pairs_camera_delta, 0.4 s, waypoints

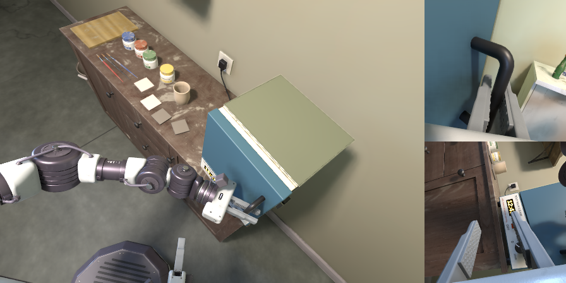R -98 322 706, 6 -83 56, 11 -55 -83, 50. L 122 198 561, 91 40 -13, -41 76 -51, 13. Camera 798, 11 -50 -86

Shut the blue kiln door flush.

R: position x=+0 y=+0 z=+0 | L: position x=+1 y=+1 z=+0 rotation rx=-0.1 ry=+0.0 rz=+0.1 grip=+14
